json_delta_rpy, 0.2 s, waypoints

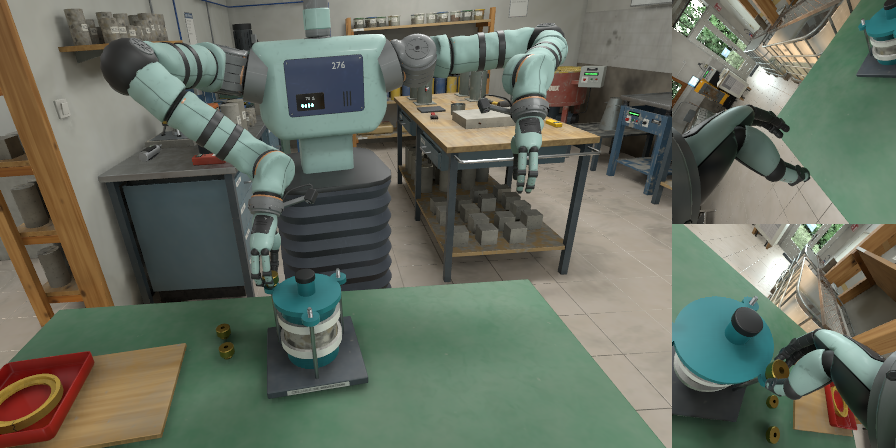R 431 -172 174, 0 0 -100, 93 -37 0, 22, tips 14 22 104, 20 57 105, 5 57 105. L 423 313 301, 0 0 -100, -94 33 0, 56, tips 13 -5 105, 21 -73 106, 6 -73 105. Base. Camera 1098 -127 574, -90 11 -42, 16 99 -7

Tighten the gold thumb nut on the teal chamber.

{"right": {"position": {"x": -0.7, "y": 0.3, "z": -0.4}, "rotation": {"roll": -0.2, "pitch": 0.0, "yaw": 0.2}, "grip": 0.09, "thumb": {"thumb_x": 2.5, "thumb_y": 16.0, "thumb_z": -5.0}, "index": {"index_x": -1.2, "index_y": -8.8, "index_z": -2.4}, "middle": {"middle_x": 0.0, "middle_y": -7.0, "middle_z": -2.5}}, "left": {"position": {"x": -0.7, "y": -0.4, "z": 0.1}, "grip": 0.70, "thumb": {"thumb_x": 0.0, "thumb_y": 0.1, "thumb_z": 0.0}, "index": {"index_x": -0.1, "index_y": 0.4, "index_z": 0.0}, "middle": {"middle_x": -0.1, "middle_y": -0.1, "middle_z": -0.1}}, "base": {"forward": 0.0, "left": -0.1, "turn_left": 0.0}}
